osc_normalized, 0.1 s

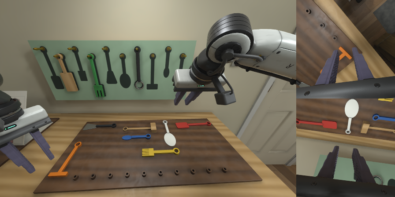R 516 -144 296, 59 0 -81, 0 100 0, 34. L 350 330 180, 1 0 -100, -84 55 -1, 34. Base. Head -1 27. Camera 162 -1 492, 89 -1 -45, -1 -100 0

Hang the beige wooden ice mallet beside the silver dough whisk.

[-0.093, -0.104, -0.067, 0.006, 0.102, 0.000, 0.47, 0.000, 0.000, 0.000, -0.001, 0.000, 0.112, 0.47, 0.000, 0.000, 0.000, 0.000, 0.000]
